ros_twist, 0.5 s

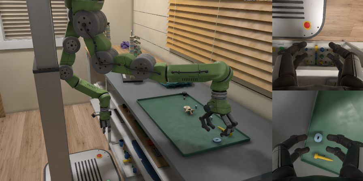R 515 -563 796, -1 -17 -98, -33 93 -16, 47, tips 18 -33 134, 18 30 130, -18 30 130, -18 -30 130. L 208 189 430, 0 0 -100, 0 100 0, 59, tips 18 38 146, 18 -38 147, -18 -38 146, -18 38 147. Base. Camera -92 -1198 1320, 33 86 -39, 94 -35 2

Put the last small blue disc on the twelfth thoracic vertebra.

right_twist: {linear: {x: 0.005, y: 0.013, z: -0.005}, angular: {x: 0.24, y: 0.11, z: 1.21}}
right_gripper: {position: 0.047}
right_thumb: {thumb_x: 0.000, thumb_y: 0.003, thumb_z: -0.004}
right_index: {index_x: 0.000, index_y: 0.000, index_z: 0.000}
right_middle: {middle_x: 0.000, middle_y: 0.000, middle_z: 0.000}
right_ring: {ring_x: 0.000, ring_y: 0.000, ring_z: 0.000}
left_twist: {linear: {x: 0.000, y: 0.000, z: 0.000}, angular: {x: 0.00, y: 0.00, z: 0.00}}
left_gripper: {position: 0.060}
left_thumb: {thumb_x: 0.000, thumb_y: 0.000, thumb_z: 0.000}
left_index: {index_x: 0.000, index_y: 0.000, index_z: 0.000}
left_middle: {middle_x: 0.000, middle_y: 0.000, middle_z: 0.000}
left_ring: {ring_x: 0.000, ring_y: 0.000, ring_z: 0.000}
cmd_vel: {linear: {x: 0.000, y: 0.000}, angular: {z: 0.000}}
